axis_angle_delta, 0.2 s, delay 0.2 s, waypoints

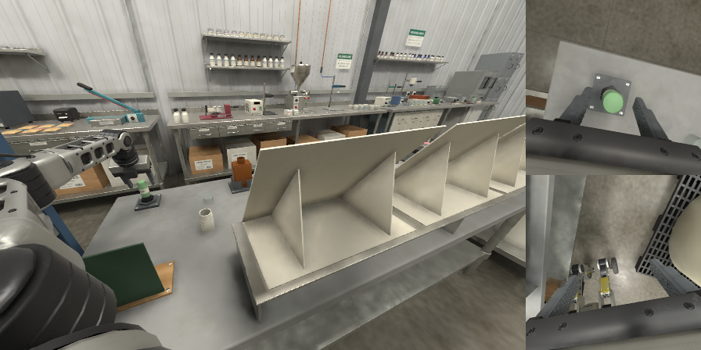R 400 -266 305, 0 0 -100, 0 -100 0, 110. L 293 793 98, 19 32 -93, 86 -52 0, 64. Base. Camera 112 56 446, 70 54 -47, 61 -79 0

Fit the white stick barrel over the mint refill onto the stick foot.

right position: -0.1 0.0 0.0; rotation: 0.02 0.00 -1.00 0.5
left position: 0.8 -4.4 4.0; rotation: -0.95 -0.06 -0.30 0.4
base: 0.0 0.0 0.0
